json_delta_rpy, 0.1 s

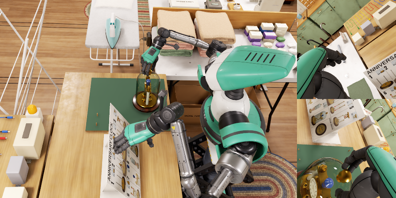R 338 -394 265, 6 1 -100, 63 77 4, 40, tips 15 19 124, 24 74 125, 6 74 125, -10 41 64, -21 39 59. L 436 240 492, 0 0 -100, -100 0 0, 96, tips 15 12 123, 21 -106 124, 4 -106 125, -13 -107 122, -28 -104 102. Base. Camera 473 801 1336, -8 -67 -73, -100 4 7

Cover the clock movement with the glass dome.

{"right": {"position": {"x": -1.4, "y": -0.1, "z": 10.6}}}
